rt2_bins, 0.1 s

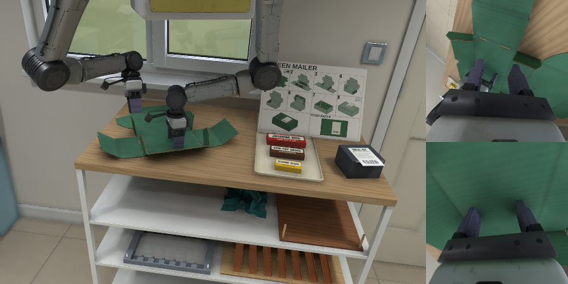R 180 -10 15, 0 0 -100, 100 0 0, 70. L 249 126 123, -40 -1 -91, 91 1 -40, 49. Base. Camera -960 308 659, 81 -34 -48, -35 -93 6

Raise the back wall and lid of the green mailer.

0 128 128 128 128 128 128 64 144 129 126 128 139 128 76 128 128 128
